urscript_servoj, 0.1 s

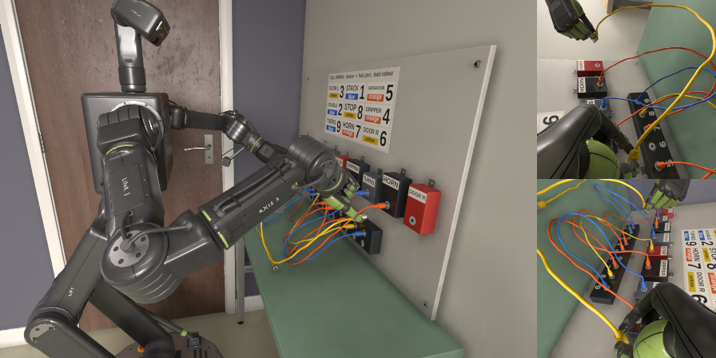R joints 15 61 4 109 87 -64 -79, 502 -360 240, 70 -11 -71, 17 98 1, 3, tips 12 33 124, 16 57 126, 7 44 66, -10 42 59, -21 40 53. L joints 81 27 -88 125 27 -74 17, 465 -12 224, 69 21 -70, -30 95 -2, 2, tips 14 -34 125, 16 -57 126, 7 -44 65, -10 -42 58, -22 -41 53. Torso joints 447. Base. Camera 176 -890 497, 23 93 -29, 97 -24 2
servoj([0.2607, 1.0639, 0.0742, 1.9015, 1.5158, -1.1196, -1.3800]) # right
rq_move(248) # right
set_thumb([0.012, 0.033, 0.124]) # right
set_index([0.016, 0.057, 0.126]) # right
set_middle([0.007, 0.044, 0.066]) # right
set_ring([-0.010, 0.042, 0.059]) # right
set_little([-0.021, 0.040, 0.053]) # right
servoj([1.4095, 0.4693, -1.5426, 2.1844, 0.4748, -1.2890, 0.2948]) # left
rq_move(251) # left
set_thumb([0.014, -0.034, 0.125]) # left
set_index([0.016, -0.057, 0.126]) # left
set_middle([0.007, -0.044, 0.065]) # left
set_ring([-0.010, -0.042, 0.058]) # left
set_little([-0.022, -0.041, 0.053]) # left
set_torso([0.447])
set_base([0.000, 0.000, 0.0000])

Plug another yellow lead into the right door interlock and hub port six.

servoj([0.4053, 1.0481, -0.0053, 1.7468, 1.6276, -1.2170, -1.5684]) # right
rq_move(255) # right
set_thumb([0.013, 0.039, 0.122]) # right
set_index([0.017, 0.050, 0.124]) # right
servoj([1.4048, 0.4513, -1.5743, 2.0159, 0.5347, -1.0216, 0.1300]) # left
rq_move(255) # left
set_thumb([0.016, -0.049, 0.121]) # left
set_index([0.018, -0.043, 0.121]) # left
set_middle([0.007, -0.045, 0.064]) # left
set_ring([-0.010, -0.043, 0.057]) # left
set_little([-0.022, -0.042, 0.051]) # left
set_base([0.000, 0.000, -0.0004])
